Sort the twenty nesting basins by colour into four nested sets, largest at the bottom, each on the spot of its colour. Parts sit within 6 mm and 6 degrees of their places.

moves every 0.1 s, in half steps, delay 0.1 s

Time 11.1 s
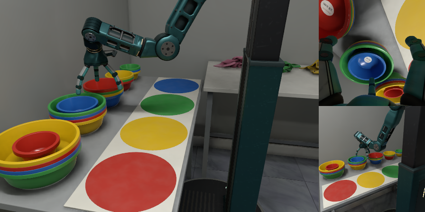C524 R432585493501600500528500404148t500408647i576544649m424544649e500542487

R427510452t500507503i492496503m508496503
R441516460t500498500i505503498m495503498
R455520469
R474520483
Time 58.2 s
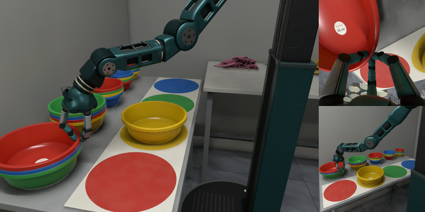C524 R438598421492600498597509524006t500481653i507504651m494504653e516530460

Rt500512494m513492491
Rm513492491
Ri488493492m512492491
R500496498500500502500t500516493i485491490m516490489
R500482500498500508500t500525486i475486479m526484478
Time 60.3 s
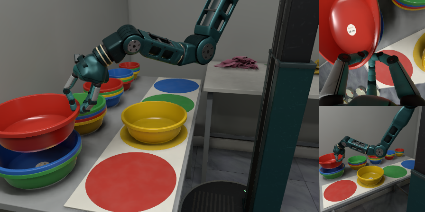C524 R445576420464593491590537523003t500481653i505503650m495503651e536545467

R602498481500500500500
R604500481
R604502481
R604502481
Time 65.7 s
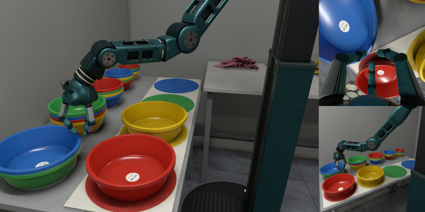C524 R438595423492600497595508529030t500477652i520512653m480512653e516532462

R500500500
hold
R500502500
R500514500
R500526500t500502500i497498500m503498500
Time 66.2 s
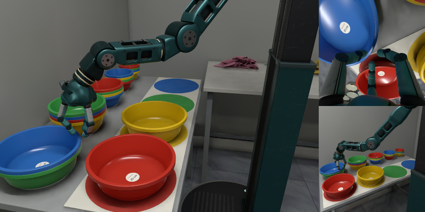C524 R437595423492600497595509529030t500477652i520512653m480512653e516532462

R500532500t500504500i495497500m505497500
R500528500t500504500
R502518500t500504501i495497500m505497500
R502508500t500499500i495497500m505497500
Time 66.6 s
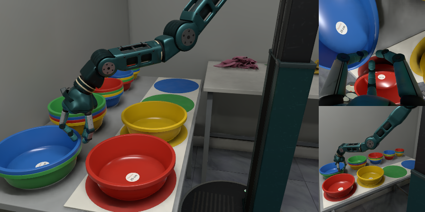C524 R437602423492600497595509529021t500480652i516509653m484509653e515530461

R502504500t500499500i495497500m505497500
R500502500i495497500m505497500
Ri495497500m505497500
Ri494497500m505497500
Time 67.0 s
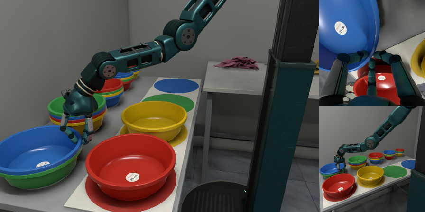C524 R437602423492600497595509529013t500479653i511506653m490506653e515530461

Ri494496499m506497499
Rt500504498i495497496m504498497
Rt500509496i491495493m508495494
Rt500513495i487492490m513493491
R500492500
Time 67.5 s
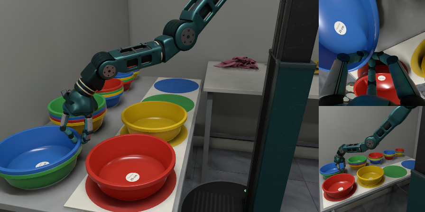C524 R437603423492600497595509529007t500480652i507504652m494504652e515530461

R500484500m512493492
Rt500511495
R502496502
hold
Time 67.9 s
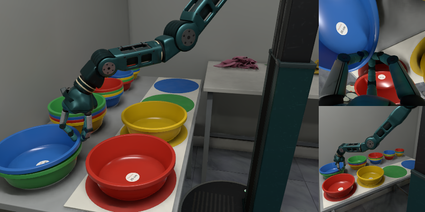C524 R437600423492600497595509529006t500481652i507504652m494503652e516531462

R500500500
hold
hold
R500482500498500508500t500514493i484491489m515491489
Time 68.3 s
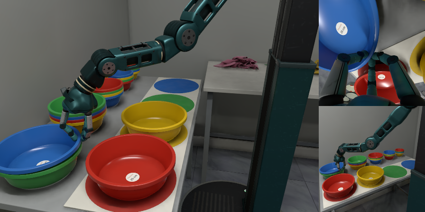C524 R437600423492600497595509529006t500481652i507504652m494503652e515531462

R502462500496500516500t500523487i474485478m525485478
R504444502493500524500t500529482i467481469m532482470
R504434502491500530500t500529482
R504434502491500528500
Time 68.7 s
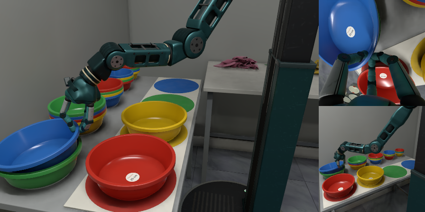C524 R438589423475596492592526528004t500481652i506503651m495503650e525540466

R502438500493500524500
R500454500496500514500t500529482
R500470500
R500486500
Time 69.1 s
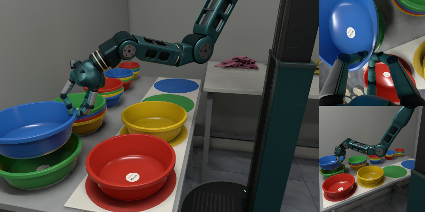C524 R438579423464593489589537527004t500481652i506503651m495503650e530542468

hold
hold
hold
R516488512500510502500
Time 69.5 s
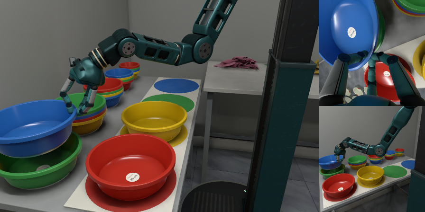C524 R438578423465593489589537527004t500481652i506503651m495503650e529542468

R537480523500522502500
R549482533498532502500
R555488538500536502500
R555492542500538500500
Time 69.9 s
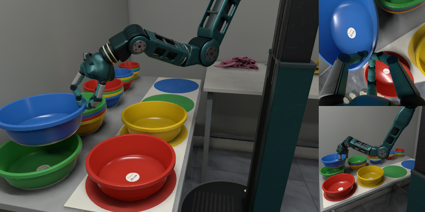C524 R447575430462593497592538508004t500481652i506503651m495503650e537546470

R551494541500538500500
R545496539500536500500
R543498539502536500500
R541498541502538500500
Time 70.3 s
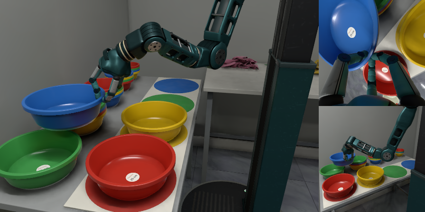C524 R458574439463593507591538482004t500481652i506503651m495503650e544549471

R539498541500538500500
R537500541500538500500
R533500543502538500500
R529498545502536500500
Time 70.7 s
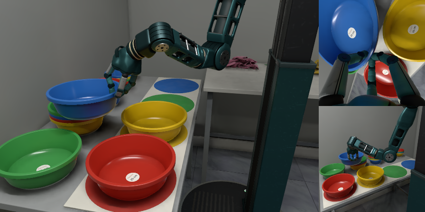C524 R466574448466593517582538457004t500481652i506503651m495503650e546550472

R527500545502536500500
R525500547502538500500
R523500549502538500500
R521500551502536500500
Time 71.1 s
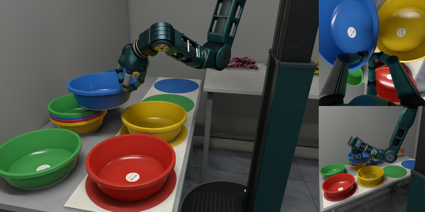C524 R471574459472593525567538436004t500481652i506503651m495503650e547550473

R520500555502536500500
R520498561502536500500
R520498565502536500500
R522498575502536500500
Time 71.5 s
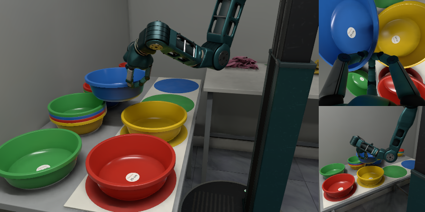C524 R476574471479593532550538422004t500481652i506503651m495503650e546550475

R526500585502536500500
R533500595502532500500
R537498599502528500500
R539498599502524500500
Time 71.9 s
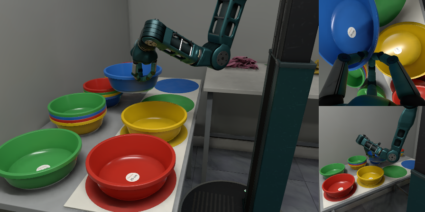C524 R483574493489593536526537411004t500481652i506503651m495503650e549552482

R539500599502522500500
R543500595502514500500
R549498593502508500500
R555498592
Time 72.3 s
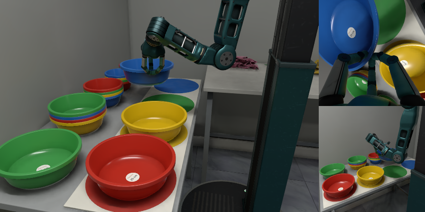C524 R493574515494593536515537408004t500481652i506503651m495503650e558554489

R557500592504500502500
R557500592504498502500
R557502590504496500500
R557506590504494500500
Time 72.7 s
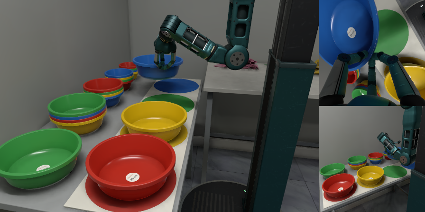C524 R506574535493593537516537408004t500481652i506503651m495503650e572554490

R557508588
R557512588504496500500
R557518588504494500500
R556526586504494502500
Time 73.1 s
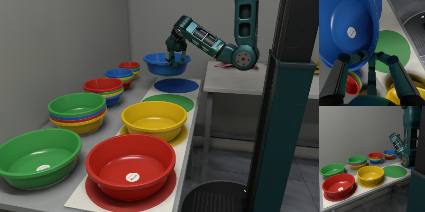C524 R518578555492593536519537409004t500481652i506503651m495503650e578553483

R554534585504496502500
R548548579504496500500
R540560569504496500500
R529566547
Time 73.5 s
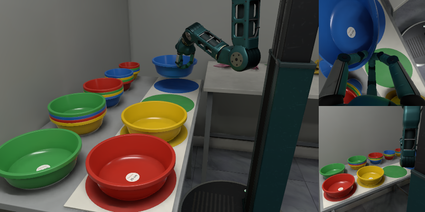C524 R529588572491593536521538410004t500481652i506503651m495503650e574553480

R515562526
R504550512
R502534504
R500516500
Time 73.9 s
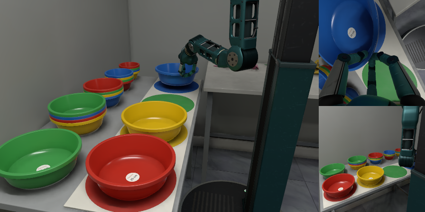C524 R532599575491592537522538410004t500481652i506503651m495503650e573554480

hold
hold
hold
R500508500
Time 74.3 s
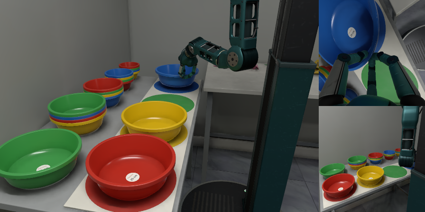C524 R531600575491592537522538410004t500481652i506503651m495503650e573554480

R500518500
R500520500
R498516500i469482471
R500510500t500522488i477487481m522488482
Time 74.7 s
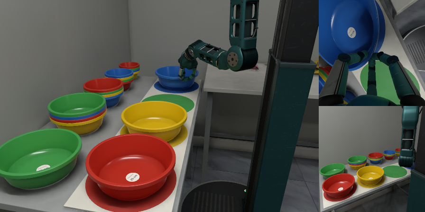C524 R531604575491592537522538410004t500481652i506503651m495503650e573554480

R500504500t500508496i497498495m502499496
Rt500498500i512507501m487507502
R500500500t500497500i513508502m486508502
Rt500497500i513507503m486508503
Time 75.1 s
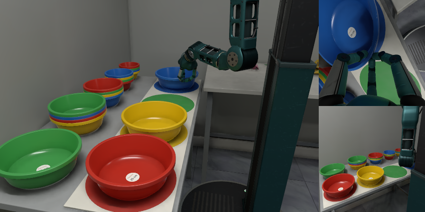C524 R531605575491592538522539410018t500479652i514508651m487508651e573554480

hold
Rt500499500i502501501m498501501
hold
Rt500501500
hold
R500496500t500499500i501500500m499500500
R498474498t500499500
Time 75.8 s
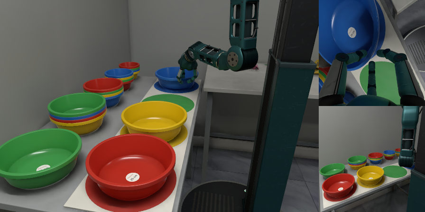C524 R531605575491592538522539410028t500478652i520511653m481511653e573554480

R494452488
R475458459496504498500
R454474427494508498500
R444484414494512498500
